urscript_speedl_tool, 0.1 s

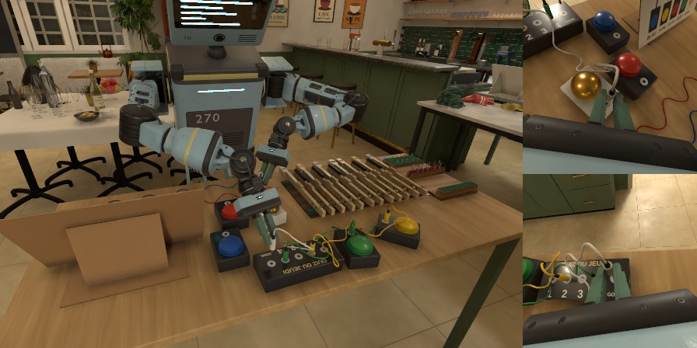R 34 480 561, 37 71 -60, -86 1 -51, 13. L 15 480 862, -35 72 -60, -86 0 51, 13. Base. Camera 602, 1 47 89, 100 -2 0

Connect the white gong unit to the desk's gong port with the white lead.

speedl(in_tool([-0.031, -0.005, 0.015, -0.01, 0.08, -0.01]), a=5) # right
rq_move(255) # right
speedl(in_tool([-0.027, 0.007, 0.017, -0.04, 0.07, -0.04]), a=5) # left
rq_move(255) # left
set_base([0.000, 0.000, 0.00])
